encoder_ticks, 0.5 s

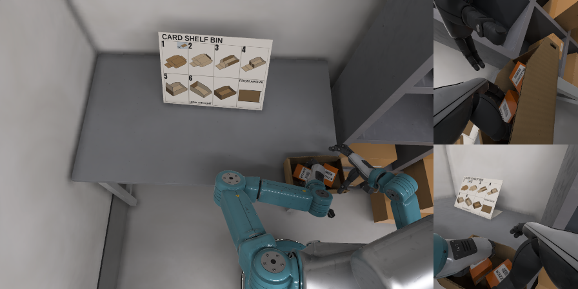R joints 15 12 -25 132 23 -83 46, 409 -30 124, -4 57 -82, 100 9 2, 96, tips 15 -30 113, 21 123 113, 4 124 114. L joints 63 24 -96 123 5 -94 65, 412 48 43, 27 25 -93, -88 45 -13, 49, tips 15 -13 124, 21 -77 125, 4 -77 125. Torso joints 314. Base. Camera 74 361 1167, 37 2 -93, 4 -100 -1
2223,2185,1762,3552,2311,1100,2566,96,15,-30,113,21,123,113,4,124,114,2761,2323,957,3443,2102,981,2792,49,15,-13,124,21,-77,125,4,-77,125,314,0,0,2048

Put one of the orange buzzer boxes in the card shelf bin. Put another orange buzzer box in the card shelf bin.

2223,2185,1762,3552,2311,1100,2566,96,15,-33,109,21,127,110,4,127,111,2749,2324,949,3429,2086,996,2797,34,16,-34,121,21,-65,123,4,-68,123,314,0,0,2048
